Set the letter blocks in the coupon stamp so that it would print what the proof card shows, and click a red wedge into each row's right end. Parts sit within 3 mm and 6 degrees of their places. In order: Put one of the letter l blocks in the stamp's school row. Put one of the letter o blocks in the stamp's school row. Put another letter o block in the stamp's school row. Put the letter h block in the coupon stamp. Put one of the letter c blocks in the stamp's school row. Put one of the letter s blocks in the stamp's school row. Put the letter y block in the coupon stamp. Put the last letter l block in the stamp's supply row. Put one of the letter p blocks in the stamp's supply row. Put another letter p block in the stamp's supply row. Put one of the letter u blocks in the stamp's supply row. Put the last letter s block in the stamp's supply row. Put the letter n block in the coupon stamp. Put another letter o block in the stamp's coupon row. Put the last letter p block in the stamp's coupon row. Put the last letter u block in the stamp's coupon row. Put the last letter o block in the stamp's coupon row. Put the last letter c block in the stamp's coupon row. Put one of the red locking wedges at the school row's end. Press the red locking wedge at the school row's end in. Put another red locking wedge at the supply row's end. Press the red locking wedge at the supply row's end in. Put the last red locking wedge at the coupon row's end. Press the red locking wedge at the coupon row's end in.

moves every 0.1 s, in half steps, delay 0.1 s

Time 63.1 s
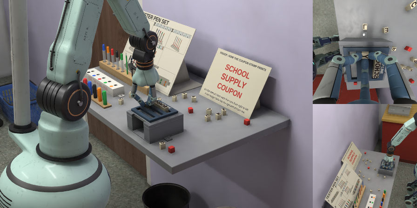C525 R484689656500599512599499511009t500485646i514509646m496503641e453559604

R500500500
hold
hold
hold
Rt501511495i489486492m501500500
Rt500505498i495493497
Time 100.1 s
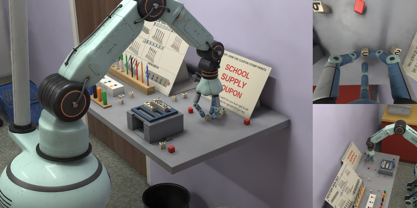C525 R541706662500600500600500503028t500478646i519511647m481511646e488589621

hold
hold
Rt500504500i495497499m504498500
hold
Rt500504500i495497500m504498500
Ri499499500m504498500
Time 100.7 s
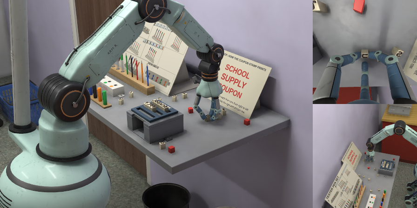C525 R541707662500600500600500503020t500481647i516509647m485509646e488589621

Rt500504498i495497497m505497497
Rt500509496i489493493m510494494
R500498500t500512494i485490491m513492492
R497478497m510494494
R490456495t500512495i489488493
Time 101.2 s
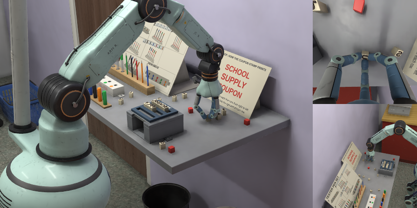C525 R541705662500600500600500503009t500484646i511510645m494503641e487588620

R465436485501498499500t500510496i492489495m503499499
R441428473503498497500t500508497i494490496m500500501
R423430465504498496500t500508496i493489495m501500500
R414440461504498496500t500510496i492487494m504498498
R409448461506496497500t500511494i490486492m506497496
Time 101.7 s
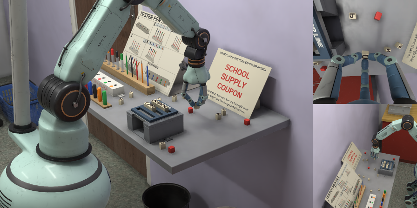C525 R525688655504600504600496505010t500484646i512510645m494504642e471569610

R407454460506496497500t500512494i489486492
R404458459504496499500
R404466459503496497500i489486492
R408484464503498497500
R419502470503498500500
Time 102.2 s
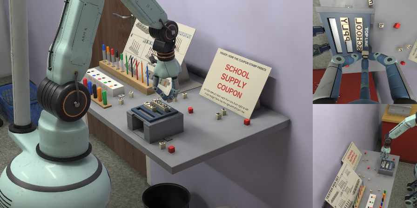C525 R500678645508599509599492508009t500484646i513509645m495503641e451556596

R448520484t500510495i492486493m502499499
R479528497t500509496i494487495m500501500
R494522503t500508496i495488495m499501500
Rt500509496i494488495
R500500500m501498499
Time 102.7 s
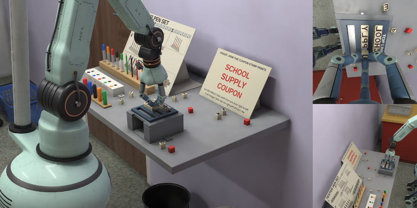C525 R493683643507599509599492508011t500483646i514508646m494504641e449555596

hold
Rt500510495i492488494m502498499
hold
hold
R500504500501500499500i491487493m502500499
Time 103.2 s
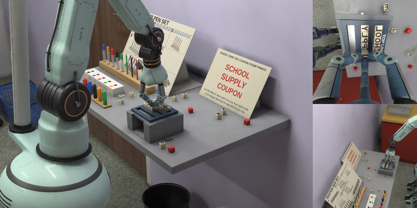C525 R493683643507599509599493508010t500483646i514508646m495503641e449555596

R500510500
R499512501503500500500t500511495i490487493m502499499
R499512501504500499500
R500512500i489486492m503498498
R500510500
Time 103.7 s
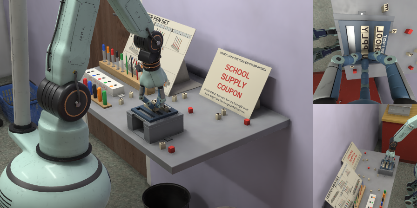C525 R493686644508599512599491508009t500483646i514508646m496503641e451556597

R497508500t500512494
hold
R497504500500500503500
R499506501497500505500
R501508504494500508500
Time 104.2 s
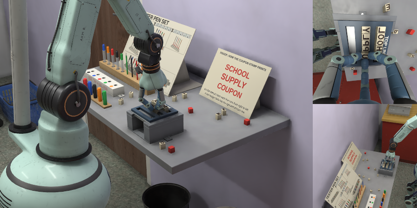C525 R493687644506599511599493508009t500484646i514508646m496503641e452557598

R500510506494500508500
R500508506495500507500
hold
R500500500
hold
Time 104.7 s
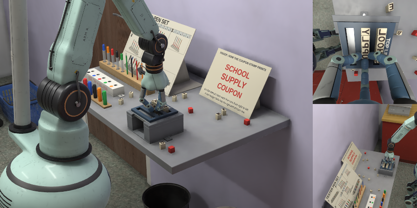C525 R493689645501600508600498508009t500484646i514508646m496503641e455558601

hold
Rt500507497i493492496m502499499
Rt500501500i499499500m501500500
Rt500498500i502501500m498501500
Rt500496500i504502500m496502500
hold
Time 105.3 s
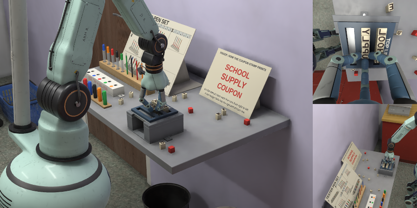C525 R492689644501600508600498508013t500481646i515509646m494504641e455558601

Ri503501500
Rt500500499
Rt500501500i503501501
R501490501i504501501
R501466501500498500500
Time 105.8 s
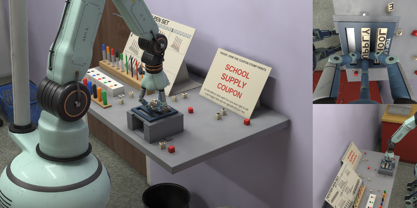C525 R493688645501600508600498508017t500480646i517510646m492505641e454558600

R516454509500490500500m498501501
R551462524499478501500t500499500i500501500m494504503
R584476543496468501500t500498500m492505504
R602488551497460500500m492504504
R603496552497454500500m494503503
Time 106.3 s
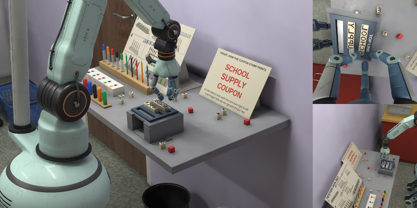C525 R508679652499600506595499531024t500479646i519511646m485509645e460561603

R605500551499450499500
R603502552497446497500
R605502554497446497500
R605504554497446497500
R602510551499448496500
